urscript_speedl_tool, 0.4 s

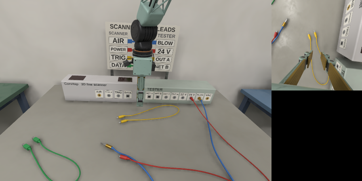R 42 396 612, 2 100 0, -1 0 100, 40. Camera 507, 3 49 87, 100 -5 0

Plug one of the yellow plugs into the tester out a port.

speedl(in_tool([0.201, -0.037, 0.081, 0.00, -0.01, -0.72]), a=5)
rq_move(198)
